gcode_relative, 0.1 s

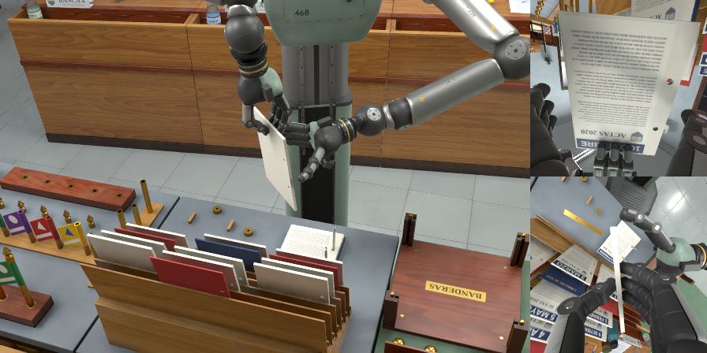R 466 -158 433, -6 15 -99, -40 90 16, 0, tips 0 -10 143, 23 9 146, 0 8 147, -23 8 146. L 455 -135 343, 37 -93 -10, 93 37 -1, 126, tips 0 92 134, 23 -91 135, 0 -91 136, -23 -91 136. Base. Camera 1560 -166 1165, -78 -1 -62, 4 100 -6

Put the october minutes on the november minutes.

T1 G91 G1 X0.1 Y-0.6 Z-0.1 A0.1 B0.0 C-0.1 S0.0
T1 M100 (thumb) 0.0 0.0 1.0
T2 G91 G1 X2.1 Y-5.6 Z-0.4 A0.0 B0.0 C0.2 S126.1
T2 M100 (thumb) 0.0 -3.7 3.1
T2 M100 (index) 0.0 3.5 2.5
T2 M100 (middle) 0.0 3.5 2.5
T2 M100 (ring) 0.0 3.5 2.5
